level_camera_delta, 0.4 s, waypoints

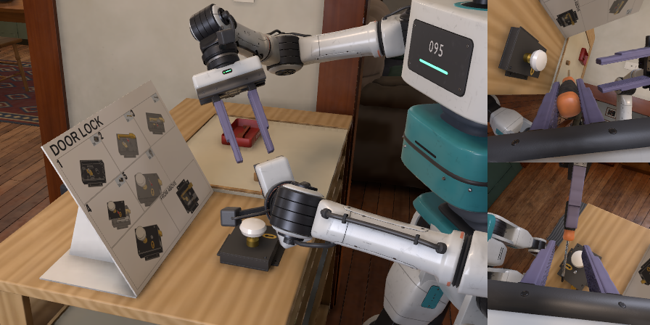R 27 394 945, 34 79 -52, -94 28 -19, 48. L 55 442 872, -8 37 93, -34 -88 32, 29. Base. Camera 610, 1 40 91, 100 -2 0

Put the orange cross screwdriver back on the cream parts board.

R500496493500499499500 L500500500500500500473 B500500500
